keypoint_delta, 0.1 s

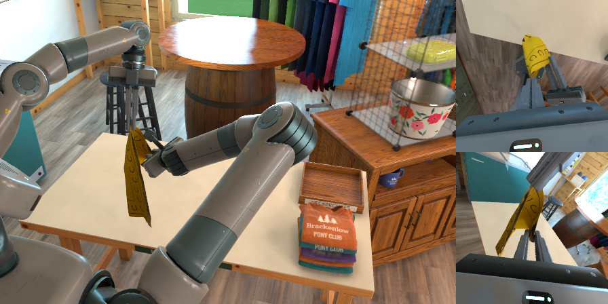R -215 720 1067, -41 49 77, 72 -34 60, 16. L -268 611 1056, -7 93 -35, 99 11 11, 2. Base. Camera 1045, 1 55 83, 100 -2 0

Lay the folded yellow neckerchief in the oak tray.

R499501499505497505494502496 L500500500496500499504501500 B500500500
